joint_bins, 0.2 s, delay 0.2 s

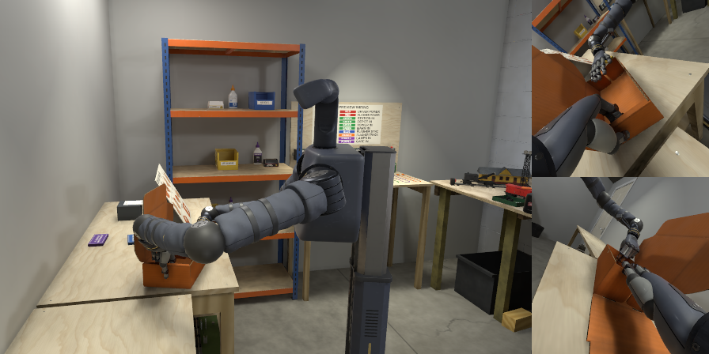R joints 26 43 -34 80 119 -63 -80, 509 -173 9, 4 54 -84, 22 81 54, 28, tips 52 105 74, 27 143 97, 4 153 102, -17 145 98, -38 123 85. L joints 73 36 -87 84 108 -56 -55, 538 74 52, 1 -4 -100, 3 100 -4, 3, tips 17 -36 123, 24 -54 123, 6 -54 122, -10 -43 56, -22 -42 51. Torso joints 717. Base. Camera 144 1227 607, 7 -98 -20, -100 -7 1

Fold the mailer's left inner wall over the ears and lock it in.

128 128 128 128 128 128 128 81 127 129 128 128 128 128 128 128 128 128 128 128 127 128 128 136 119 119 127 114 120 144 0 128 128 128 128 128 128 128 128 128 128 128 128 128 128 128 128 128 128 128
